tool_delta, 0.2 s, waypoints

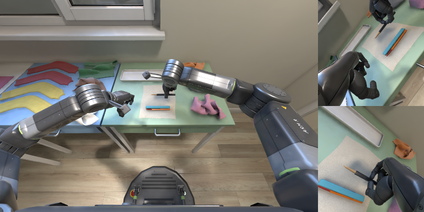R 40 473 405, -1 98 -17, 7 17 98, 0, tips 17 35 106, 19 55 108, 7 45 64, -10 42 58, -22 41 52. L -153 463 308, 0 100 0, -37 0 -93, 24, tips 17 -20 106, 17 -75 108, 6 -43 74, -10 -40 66, -22 -39 60. Base. Head 0 48. Camera 1291, 0 82 58, 100 0 0

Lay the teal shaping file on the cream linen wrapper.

R519482514506500500500t501503499i501496498m500500500r500500500l500500500 L500500500500500500501t500500500i500501500m500500500r500500500l500500500 B500500500 E501500
